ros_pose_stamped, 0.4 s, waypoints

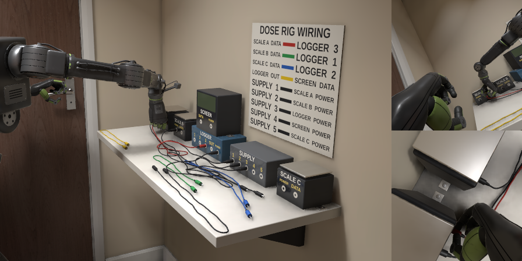R 618 -413 27, 63 35 -69, -53 -46 -72, 0, tips 17 37 105, 19 57 108, 7 45 63, -10 43 56, -22 42 51. L 408 -63 169, 40 -71 -59, -42 43 -80, 9, tips 18 -30 106, 17 -65 108, 6 -43 74, -10 -40 66, -22 -39 60. Base. Camera -1178 -1131 504, 93 28 -25, 29 -96 1
right_pose: {position: {x: 0.6177, y: -0.4128, z: 0.0266}, orientation: {x: -0.824, y: 0.408, z: -0.223, w: 0.326}}
right_gripper: {position: 0.0000}
right_thumb: {thumb_x: 0.0169, thumb_y: 0.0371, thumb_z: 0.1054}
right_index: {index_x: 0.0187, index_y: 0.0566, index_z: 0.1081}
right_middle: {middle_x: 0.0068, middle_y: 0.0450, middle_z: 0.0625}
right_ring: {ring_x: -0.0100, ring_y: 0.0432, ring_z: 0.0557}
right_little: {little_x: -0.0217, little_y: 0.0415, little_z: 0.0511}
left_pose: {position: {x: 0.4085, y: -0.0635, z: 0.1686}, orientation: {x: -0.292, y: 0.841, z: -0.448, w: 0.081}}
left_gripper: {position: 0.0092}
left_thumb: {thumb_x: 0.0176, thumb_y: -0.0298, thumb_z: 0.1061}
left_index: {index_x: 0.0175, index_y: -0.0646, index_z: 0.1080}
left_middle: {middle_x: 0.0062, middle_y: -0.0434, middle_z: 0.0741}
left_ring: {ring_x: -0.0098, ring_y: -0.0400, ring_z: 0.0661}
left_little: {little_x: -0.0216, little_y: -0.0393, little_z: 0.0595}
base: {forward: 0.0000, left: 0.0000, turn_left: 0.000}

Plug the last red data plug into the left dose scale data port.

right_pose: {position: {x: 0.6294, y: -0.4238, z: 0.0306}, orientation: {x: -0.806, y: 0.446, z: -0.210, w: 0.328}}
right_gripper: {position: 0.0006}
right_thumb: {thumb_x: 0.0212, thumb_y: 0.0595, thumb_z: 0.0900}
right_index: {index_x: 0.0237, index_y: 0.0338, index_z: 0.0902}
right_middle: {middle_x: 0.0068, middle_y: 0.0444, middle_z: 0.0633}
right_ring: {ring_x: -0.0101, ring_y: 0.0435, ring_z: 0.0554}
right_little: {little_x: -0.0210, little_y: 0.0407, little_z: 0.0518}
left_pose: {position: {x: 0.4085, y: -0.0635, z: 0.1686}, orientation: {x: -0.294, y: 0.840, z: -0.449, w: 0.082}}
left_gripper: {position: 0.0091}
left_thumb: {thumb_x: 0.0178, thumb_y: -0.0291, thumb_z: 0.1059}
left_index: {index_x: 0.0173, index_y: -0.0646, index_z: 0.1072}
left_middle: {middle_x: 0.0060, middle_y: -0.0437, middle_z: 0.0741}
left_ring: {ring_x: -0.0100, ring_y: -0.0402, ring_z: 0.0659}
left_little: {little_x: -0.0209, little_y: -0.0388, little_z: 0.0597}
